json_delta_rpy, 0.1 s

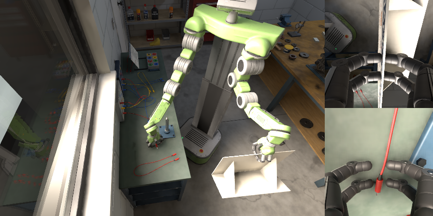R 586 -115 -2, -8 4 -100, -90 42 9, 21, tips 19 -18 129, 18 19 131, -18 20 131, -18 -18 130. L 366 493 285, 0 1 -100, 70 72 1, 0, tips 18 13 129, 18 -2 129, -18 -2 129, -18 13 130. Base. Camera 1043 353 1250, -48 -41 -78, -65 76 -1

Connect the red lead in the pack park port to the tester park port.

{"right": {"grip": 0.12, "thumb": {"thumb_x": 0.0, "thumb_y": 2.1, "thumb_z": -0.1}, "index": {"index_x": 0.0, "index_y": -2.0, "index_z": 0.0}, "middle": {"middle_x": 0.0, "middle_y": -2.0, "middle_z": 0.0}, "ring": {"ring_x": 0.0, "ring_y": 2.1, "ring_z": -0.1}}}
